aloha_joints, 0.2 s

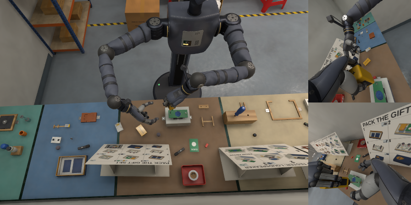R joints 89 62 -91 77 142 -66 24, 560 -255 1052, -41 83 -38, 87 23 -44, 76, tips 15 2 124, 24 92 126, 6 92 125, -10 40 66, -22 39 59. L joints 89 5 -73 80 85 -69 5, 515 -151 1067, -4 -2 -100, -34 94 0, 36, tips 15 -20 124, 24 -70 125, 7 -70 125, -10 -43 56, -22 -42 51. Torso joints 677. Base. Camera 934 -242 1961, -43 -1 -91, 4 100 -3
[1.545, 0.092, -1.271, 1.400, 1.483, -1.211, 0.089, 0.37, 0.015, -0.020, 0.124, 0.024, -0.070, 0.125, 0.007, -0.070, 0.125, -0.010, -0.043, 0.056, -0.022, -0.042, 0.051, 1.553, 1.088, -1.592, 1.351, 2.481, -1.145, 0.422, 0.79, 0.015, 0.002, 0.124, 0.024, 0.092, 0.126, 0.006, 0.092, 0.125, -0.010, 0.040, 0.066, -0.022, 0.039, 0.059, 0.677, 0.000, 0.000, 0.000]

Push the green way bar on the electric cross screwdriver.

[1.527, 0.093, -1.280, 1.402, 1.470, -1.200, 0.086, 0.21, 0.018, -0.056, 0.112, 0.022, -0.053, 0.120, 0.006, -0.052, 0.117, -0.010, -0.043, 0.055, -0.022, -0.042, 0.051, 1.551, 1.085, -1.592, 1.344, 2.482, -1.147, 0.419, 0.79, 0.015, 0.001, 0.124, 0.024, 0.092, 0.125, 0.006, 0.092, 0.125, -0.010, 0.040, 0.066, -0.021, 0.039, 0.059, 0.677, 0.000, 0.000, 0.000]
